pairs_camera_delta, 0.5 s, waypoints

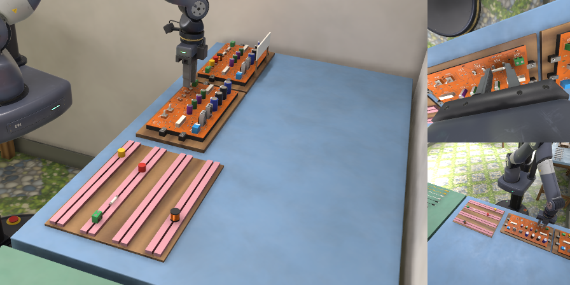R -71 -181 1520, -7 85 52, 34 -47 82, 31. Base. Camera 696, 6 -85 -52

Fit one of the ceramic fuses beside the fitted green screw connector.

position x=-2 y=+9 z=+6 grip=-31 | base forward=+0 left=+0 turn_left=+0.0
